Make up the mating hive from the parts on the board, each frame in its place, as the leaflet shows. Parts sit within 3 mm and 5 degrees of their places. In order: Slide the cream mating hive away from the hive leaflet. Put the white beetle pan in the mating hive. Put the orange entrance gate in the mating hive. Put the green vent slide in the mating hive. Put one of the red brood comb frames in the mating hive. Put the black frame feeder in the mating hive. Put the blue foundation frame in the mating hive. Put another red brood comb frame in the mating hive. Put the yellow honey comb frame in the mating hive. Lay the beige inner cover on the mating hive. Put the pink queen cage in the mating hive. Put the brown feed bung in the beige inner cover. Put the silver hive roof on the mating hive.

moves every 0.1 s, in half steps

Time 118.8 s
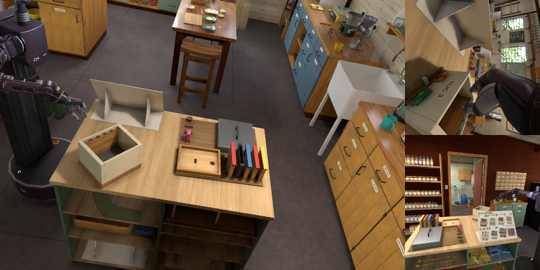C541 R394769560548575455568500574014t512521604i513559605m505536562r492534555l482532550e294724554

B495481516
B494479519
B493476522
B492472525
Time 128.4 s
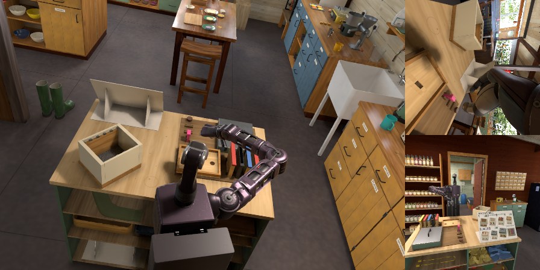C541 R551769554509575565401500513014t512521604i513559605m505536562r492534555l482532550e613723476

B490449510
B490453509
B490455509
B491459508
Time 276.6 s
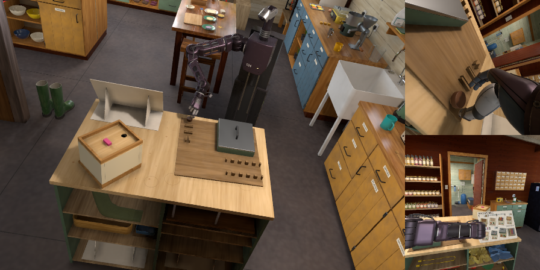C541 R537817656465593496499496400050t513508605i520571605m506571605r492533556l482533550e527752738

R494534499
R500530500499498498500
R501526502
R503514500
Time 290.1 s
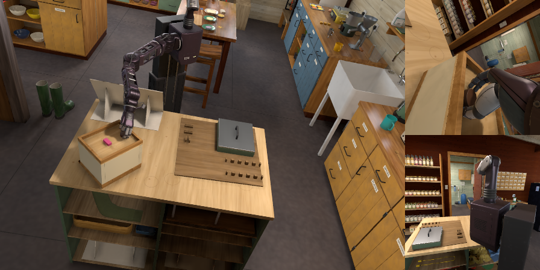C541 R447785556469594486527495404042t512511605i521565605m504567606r491536547l481535543e440735649

Rt501497499i499502500m501501499r501498504l501498505
R502490503m501500500r500500504
R502474503t501500499r500500504l500500502
R506456505t500502500l500500501
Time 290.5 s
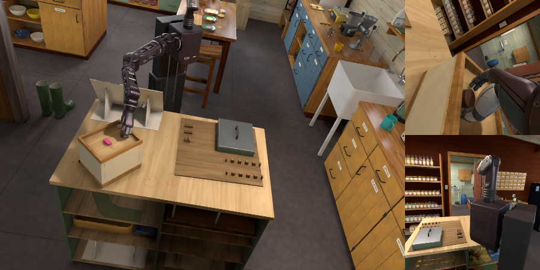C541 R447783556469594486527495404049t513508604i520569605m505569605r492534554l482533548e440735649

R515444509l500500501
R521444511
R521452511
R516468508l500500501
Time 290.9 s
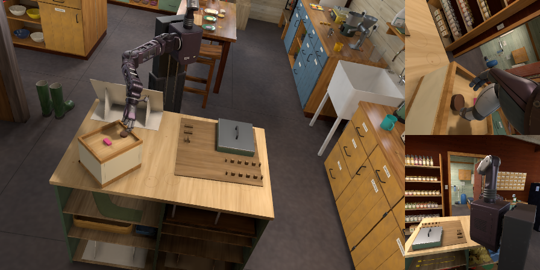C541 R450772557469594486528495404047t513510604i520569605m505569605r491534555l482533549e439732650

hold
hold
hold
R523502513499496498500t500505500i500495500m500495500l501500500
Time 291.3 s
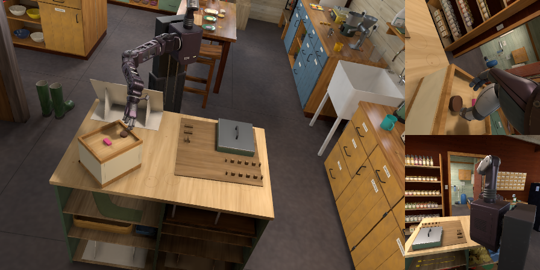C541 R451771558469594486527495404047t513510604i520569605m505569605r491534555l482533550e439732650

R548506523499490496500
R574510533501482494500t500505500i500495500m500495500
R592512540501478492500t500504500i500495500m500495500
R603514544501474489500t500504500
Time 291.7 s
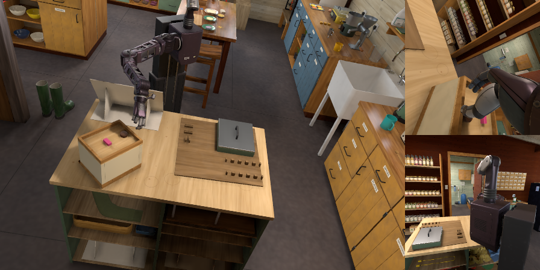C541 R464773563474595483537494407036t513515604i520563605m505563605r491534555l482533550e436732652

R607514546501474489500i500499500m500498500
R610516546501474489500t500508499i500497500m500496499r500500499l500500499
R608516545501474489500t500501500i500499500m500499500r500499500l500499500
R608516545501474489500t500505499i500496500m500497499r500500499l500500499e513504490
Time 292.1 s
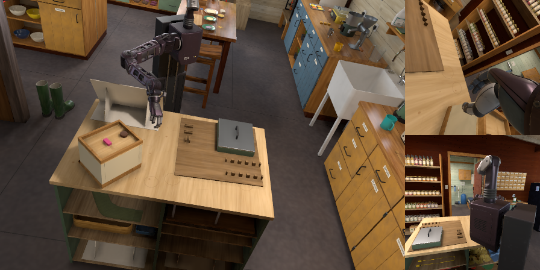C541 R486776572484597480553491416026t513521604i520560605m505559605r491534555l482533549e437733652

R607514546503474490500t500497500i500501500m500502500r500500501l500500501e517502486
R607514546501474489500e524502482
R607516546501474489500t500497501m500502501e526508482
R607516546501474489500
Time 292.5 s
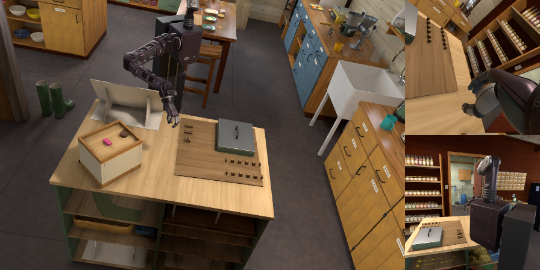C541 R505779580494597479565488425029t513519604i520560605m505561605r492534555l482533550e441734649

R604516543501476489500
R604516543501474489500
R606516545501474489500
R606514545501474489500
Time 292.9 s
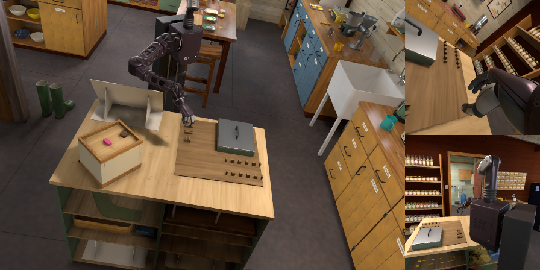C541 R529783590506598480577483439030t513518605i520561605m505561605r492534556l482533550e449738644

R606514545501476489500
R606516545500476490500
R606516545500474490500
R604516546500474490500e565516482
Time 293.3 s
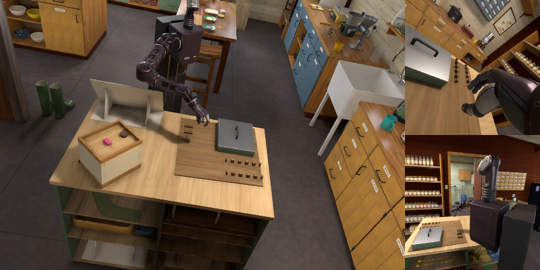C541 R551786600516597483586477453030t513518605i520561605m505561605r492534556l482533550e461742640

R606514545501474489500e569514484
R606514545501474489500e571516488
R606516545501474489500e575520492
R604516546500476490500e578516495
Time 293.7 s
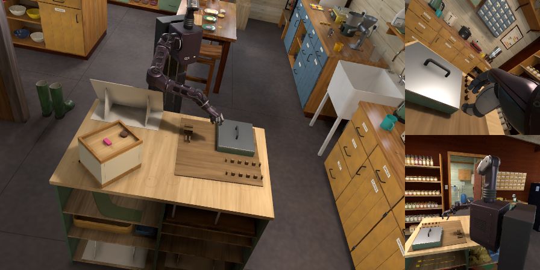C541 R572790608526596488591472469030t513518605i520561605m505561605r491534556l482533550e476746638

R607516546500476490500e584518501
R606516545500474490500e588518505
R604516543501474489500e588520512
R598522541500478490500e589530520
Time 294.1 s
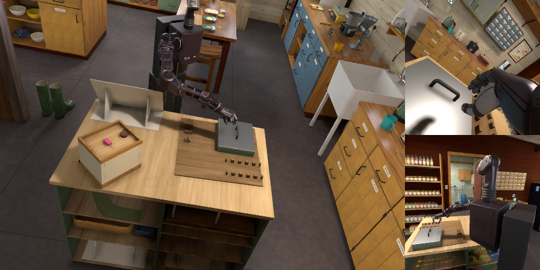C541 R594793618534594494593466486030t513518605i520561605m505561605r492534556l482533550e494749639

R588532538500480490500e581538529
R556542527499486493500
R527544512
R505530504
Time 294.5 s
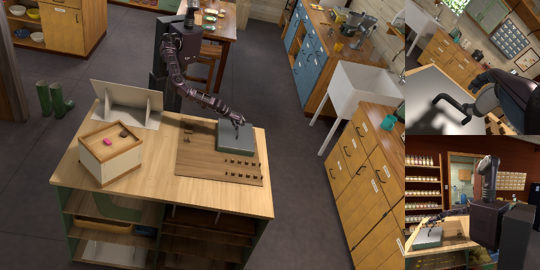C541 R607801623539592498592461495030t513518605i520561605m505561605r491534556l482533550e507757644

hold
hold
hold
hold
hold
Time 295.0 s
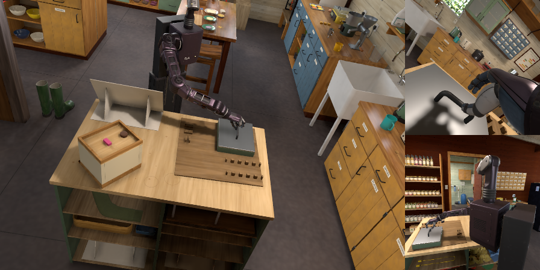C541 R607803623539592498592461495030t513518605i520561605m505561605r491534556l482533550e507758645

hold
R498498504
hold
hold
hold
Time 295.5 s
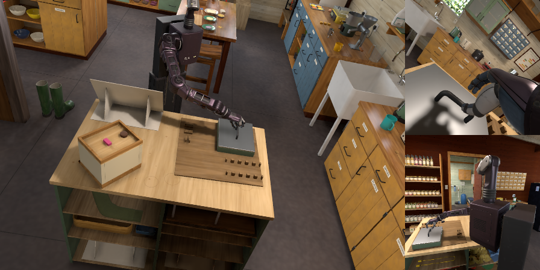C541 R606802623539592497592461495030t513518605i520561605m505561605r491534556l482533550e507758645

R507512502
R512528503500498500500
R512536503
R508534504
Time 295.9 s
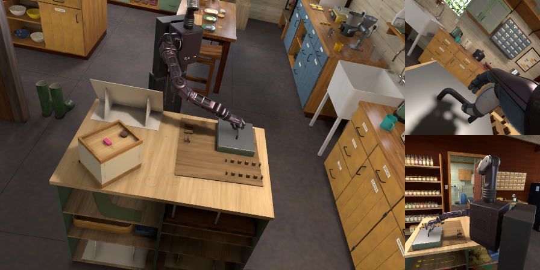C541 R608807623539592498592461496030t513518605i520561605m505561605r492534556l482533550e510761648

R502530503
R501526504
R500514503
hold
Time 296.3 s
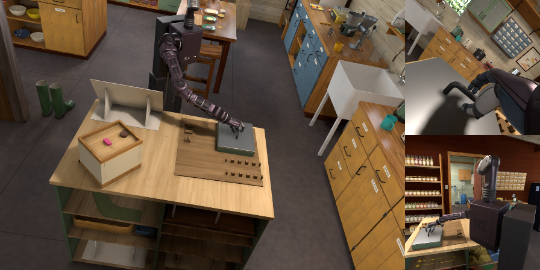C541 R608812623539592498592461495030t513518605i520561605m505561605r492534556l482533550e512765650

R501500502
Rt500506500i500496500m500494500
hold
Ri500496500m500494500
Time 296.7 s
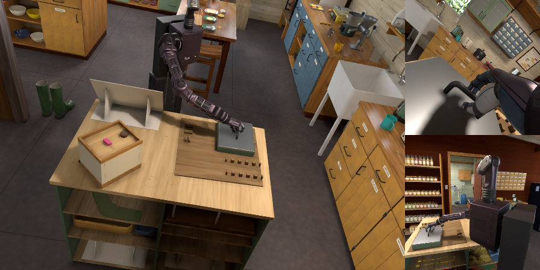C541 R609812623539592498592461495023t513522605i520558605m505557606r492534556l482533550e512765650

Rt500504500i500496500m500494500
Rt500504500i500496500m500494500
Rt500504500i500496500m500494500
Rt500504500i500496500m500494499
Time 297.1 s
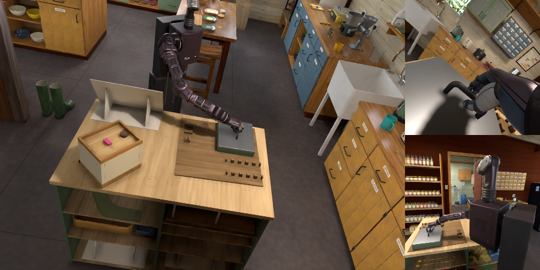C541 R609812623539592498592461495014t513526605i520554605m505551606r492534556l482533550e512765650

Rt500505500i500496500m500494499
Rt500505500i500496500m500494500
Rt500505500i500496500
Rt500501500i500496500
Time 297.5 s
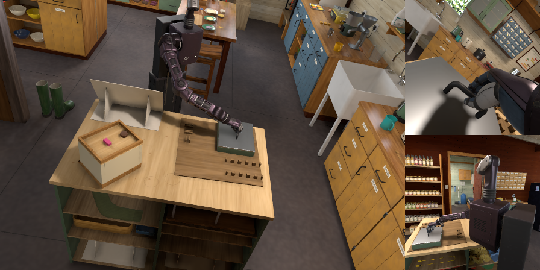C541 R609812623539592498592461495003t513531605i520549605m505544606r491534556l482533550e512765650

Rt500500499i500495500
Ri500495500m500499499
Rt500503499i500497500m500498499
Rt501510498i499498499m499495498r500500499l500500499
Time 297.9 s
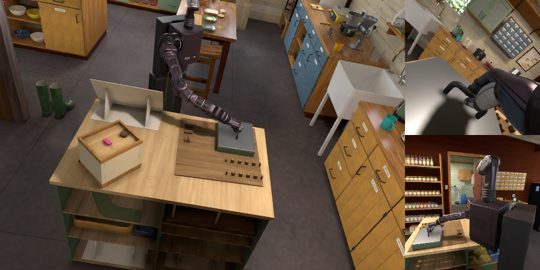C541 R609812623539592498592461495001t513530604i520545606m506543605r491534556l482533550e512765650

Rt501516495i498495497m499493497r500500497l501500498
Rt502520492i498493496m499492495
Rt502517493m499492495l501500498
Ri498492497r500500498l501500498
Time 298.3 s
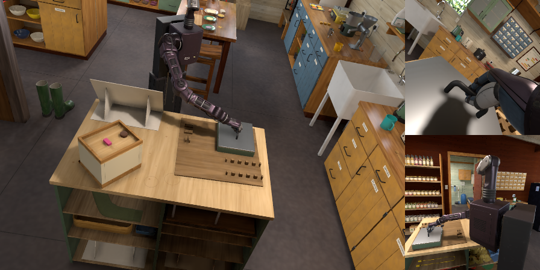C541 R609813623539592498592461495000t513535604i520544604m505541605r492534553l483533548e512765650

Rr500500498
Rt501515494r500500498l500500498
Rr500500498l500500498
hold
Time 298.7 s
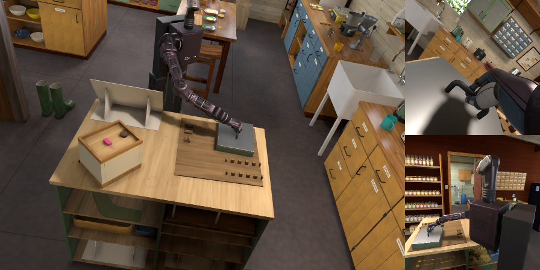C541 R609813623539592498592461495000t513535604i519544605m502539604r492534551l482533546e512765650

R500494503m502494497r500500498l500500498
R500492503
R500492503
Rt500515494m500495497r500501499l500501499
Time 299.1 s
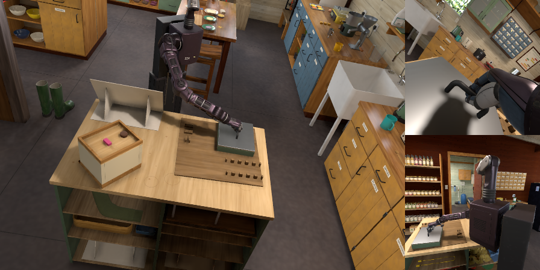C541 R609812623539592498592461495000t513535604i519544605m506540605r492534549l482533544e512765650

hold
hold
R500470503m498493496r500501499l500501499
R500446503
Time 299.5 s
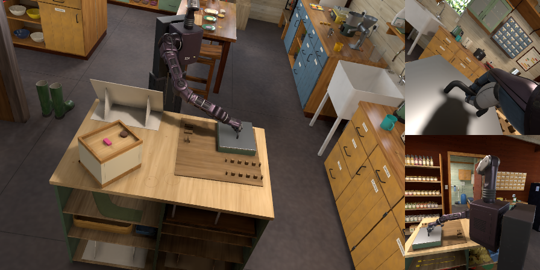C541 R609811623539592498592461496000t513535604i519544605m506540605r492535548l482534543e511764649

R500422503t499516494e481448469
R498414504r499501499e481442469
R500404503i499493497e484440472
R498406501i499492497e487446477
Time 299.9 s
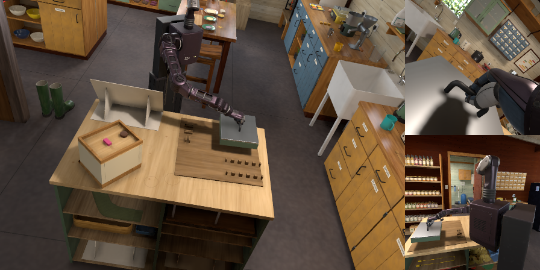C541 R609795623539592498592461495000t513535604i519544605m506540605r491536547l482535543e508753643

R494408495500502500500t499516493e484444479
R487408487500506500500m498492496
R475412468500514500500
R461418449500522500500
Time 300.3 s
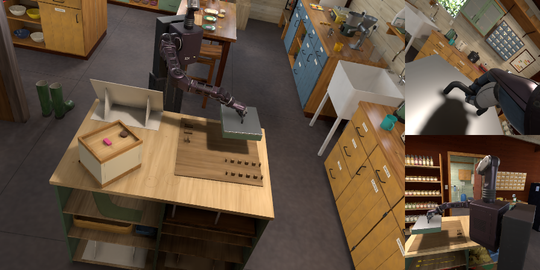C541 R607780621539592497592461493000t513535604i519543605m506540605r491536547l482535542e504742639

R450430432500528500500
R444438425500532500500
R441444421500534500500t499516493e463462491
R437446422500534500500e459462494
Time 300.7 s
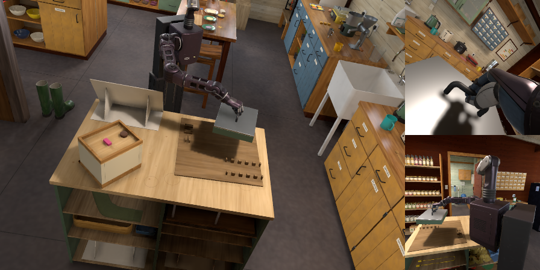C541 R596765603537592488588461472000t513535604i519543605m505539605r491536547l482535542e496734637

R429450426500534500500e458468495
R422456429498536501500e454478496
R416462434498536501500e450480498
R411466440500536500500i499493497e444484500
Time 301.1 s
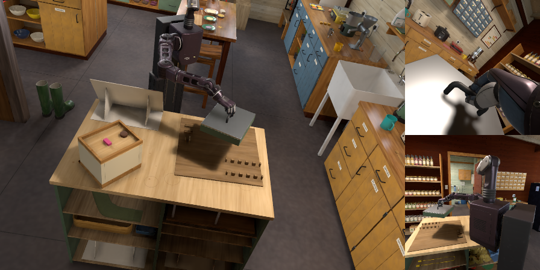C541 R580757587533592480578461451000t513535604i519543605m505539605r491536547l482535542e487729636

R403474447500534500500e438488502
R399480452498534501500e438488505
R394486455498534501500
R395486460500534500500
